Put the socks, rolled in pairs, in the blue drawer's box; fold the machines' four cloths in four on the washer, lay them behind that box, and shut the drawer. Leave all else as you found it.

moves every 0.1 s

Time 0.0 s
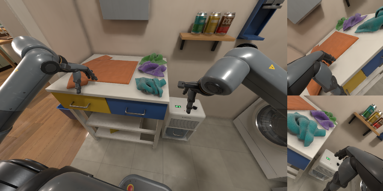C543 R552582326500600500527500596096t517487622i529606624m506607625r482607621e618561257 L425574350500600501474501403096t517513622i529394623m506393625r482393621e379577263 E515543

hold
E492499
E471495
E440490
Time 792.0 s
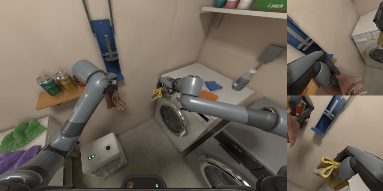C546 R526599354488596527463471588005t517540622i525560624m506561624r487555621e618563268 L458592351501600510486510401003t506470624i523455623m506446628r487450622e413608273 E500546

B500499548
Rm500494498 B500499553
B501499558
B501499562
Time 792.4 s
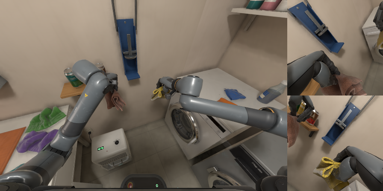C546 R526599354488596527463471588004t517540622i525560625m506561624r487555621e618563270 L458592351501600510486510402003t506470624i523455623m506446628r487450622e412608272 E500546

R499500501 L499500500 B500499566
Ri499486495 B500499570
Rm500494498 B501499572
B501499575
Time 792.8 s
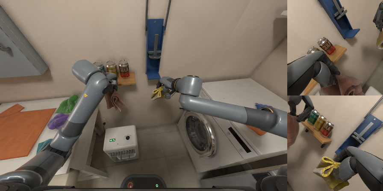C546 R526599354488596527463471588004t517539622i525560625m506561624r487555621e619563267 L458592351502600510486510402002t505470624i523455623m506446628r487450622e414608274 E500546

B501499578
B501499581
R499499499 B501499583
L499499499 B501499584
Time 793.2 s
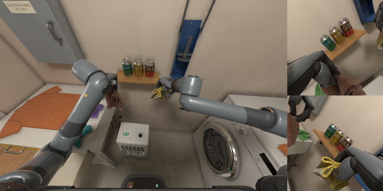C546 R526599354488596527463471588004t518539622i525560625m506560624r487555621e619563266 L458592351502600510486510401002t505470624i523456623m506446628r487450622e414608274 E500546

Rt502519492 B501499585
B501499586
B501499586
B501499586
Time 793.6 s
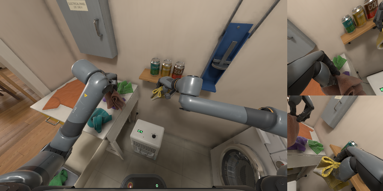C546 R526599354488596527463471588004t518540622i525560625m506560624r487555621e619563266 L458592351502600510486510401002t505470624i523456623m506446628r487450622e414608274 E500546

B501499585
B501499585
B501499583
B501499582
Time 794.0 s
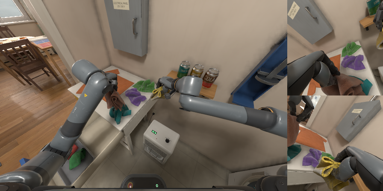C546 R526599354488596527463471588004t518540622i525560625m506560624r487555621e617563270 L458592351502600510486510402002t505470624i523456623m506446628r487451621e412608271 E500546

B501499579
B501499577
B501498574
B501498571
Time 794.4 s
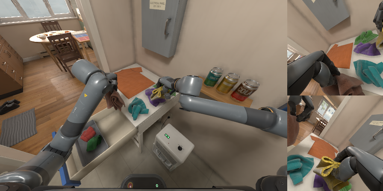C546 R526599354488596527463471588004t518540622i525560625m506560624r487555621e617563270 L458592351502600510486510402001t505469624i523456622m506446628r487451621e412608271 E500546

B501498567
B501498564
R501500499 L501500500 B502498560
B502498556
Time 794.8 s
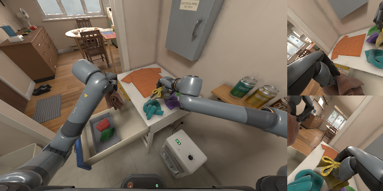C546 R526599354488596527463471588004t519540622i525560625m506560624r487555621e619563268 L458592351502600510486510402001t505469624i523457622m506446628r487451621e414608273 E500546

B501498551
B501498547
L500499499 B502498540
B502498536
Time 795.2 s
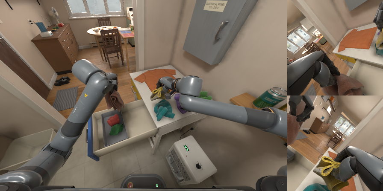C546 R526599354488596527463471588004t519540622i525560625m506560624r487555621e618563269 L458592351502599510486510402001t504469623i523457622m506446628r487451621e413608273 E500546

B502498532
R501500500 L501500500 B502498526
B502498520
L501499500 B501498515
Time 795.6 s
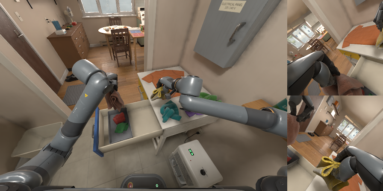C546 R526599354488596527463471588004t519540622i525560625m506560624r487555621e618563269 L458592351502600510486510402001t504469623i523457622m506446628r487451621e413608272 E500546

R502500500 B501498510
Re500497500
hold
hold
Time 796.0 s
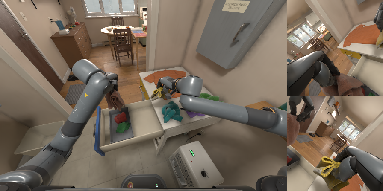C546 R526599354488596527463471588004t519540622i525560625m506560624r487555621e618562270 L458592352502600510486510402001t504469623i523457622m506446628r487451621e413608272 E500546

hold
hold
B500500500
hold
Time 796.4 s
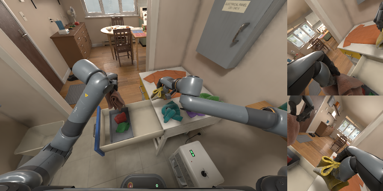C546 R526599354488596527463471588004t519540622i525560625m506560624r487555621e618562270 L458592351502600510486510402001t504469623i523457622m506446628r487451621e413608272 E500546

hold
hold
hold
hold
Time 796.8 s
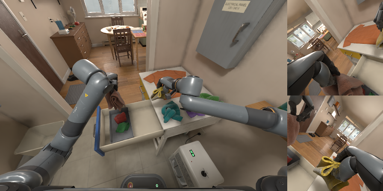C546 R526599354488596527463471588004t519540622i525560625m506560624r487555621e618562270 L458592351502600510486510402001t504469623i523457622m506446628r487451621e413608272 E500546

hold
hold
hold
hold
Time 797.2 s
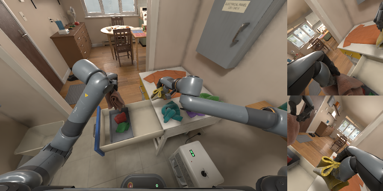C546 R526599354488596527463471588004t519540622i525560625m506560624r487555621e618562270 L458592352501600510486510402001t504469623i523457622m506446628r487451621e413608272 E500546

hold
hold
hold
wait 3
R509499503499497499500 L507505499500498500500
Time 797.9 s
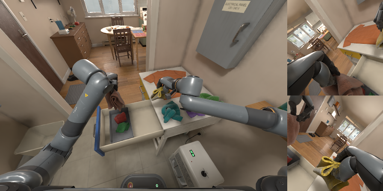C546 R527600354488596527462471588004t519540622i525560625m506560624r487555621e618562270 L459592352501599510486510401001t504469623i523457622m506446628r487451621e413608272 E500546

R518499507498495499500 L515511498499496500500
R523499508498494499500 L518513498499495500500
R523499508499493499500 L518512499500495500500
R522498508499493499500 L517513498499496500500
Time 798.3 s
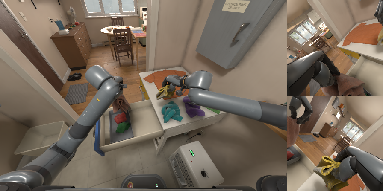C546 R536599357488597523453474584004t519540622i525560625m506560624r487555621e620555266 L466598351501600509493509401001t504469623i523457622m506446628r487451621e415609272 E500546

R521498508498494499500r500499500 L517513498499496500500
R521498509498494499500 L517513498499495500500
R521499508498494499500 L517514498499495500500
R522499508498494499500 L519515497499495500500
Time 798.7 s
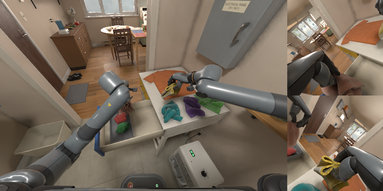C546 R546599361487597519445477581004t519540622i525560625m506560624r487554621e622548263 L474604350500600508500508400001t504469623i523457622m506446628r487451621e420611272 E500546

R522499508498494499500 L520516497499495500500
R519498507499494499500 L520517497499495500500
R515498506499495499500 L521518496499495500500
R511499504499497499500m500495498 L521518496499495500500
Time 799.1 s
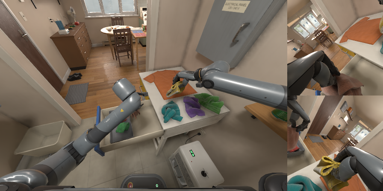C546 R553598363487598516439479577004t519540622i525560625m506560624r487554621e622545262 L482610349500600506506506400001t504469623i523457622m506446628r487451621e425613272 E500546

R507499502499498499500 L521518496499495500500
R503499501 L521517496498494500500
L520517496498494500500
L519519497499495500500
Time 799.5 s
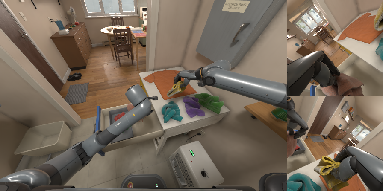C546 R555598364487598515438480576004t519540622i525560625m506559624r487554621e622545262 L492619347499600504515504401001t504469623i523457622m506446628r487451621e432614272 E500546

L518520497499495499500
L515522496498496499500
L512523496498496500500e506502497
L511525497498496500500e504502498
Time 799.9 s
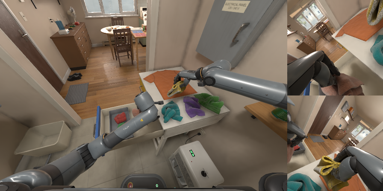C546 R555598364487598515438480576004t519540622i525560625m506559624r487554621e622545262 L498629345499600501521501402001t504469623i523457622m506446628r487451621e436616271 E500546

R500500500 L510526497497497499500e501500500
L508525497497497499500e497498503
L506524498498498499500e498499501
L504522498498498499500e501502497
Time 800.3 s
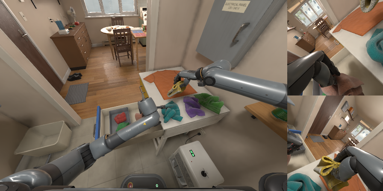C546 R555598364487598515438480576004t519540622i525560625m506559624r487554621e622545262 L502641344501600497525497403001t504469623i523458622m506446628r487451621e436616271 E500546

L503521498497499499500
L502520498
L502519499498500499500
L501518499497499499500
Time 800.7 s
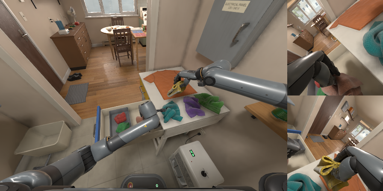C546 R555598364487598515438480576004t519540622i525560625m506559624r487554621e622545262 L503649343502600494525493403001t504469623i523458622m506446627r487451621e436617269 E500546

L501516499
L500510499
hold
hold
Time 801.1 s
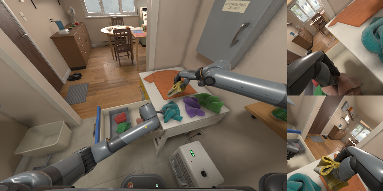C546 R555598364487598515438480576004t519540622i525560625m506559624r487554621e622545262 L503653343502600493526492404001t504469623i523458622m506446627r487451621e437617268 E500546

L499500500
hold
hold
L500500500499500500500
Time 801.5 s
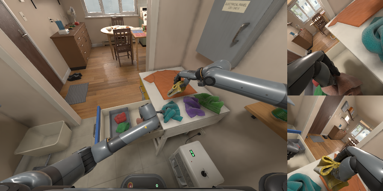C546 R555598364487598515438480576004t519540622i525560625m506559624r487554621e622545262 L503653343502600493526492404001t504469623i523458622m506446627r487451621e437617268 E500546

hold
hold
hold
hold
hold
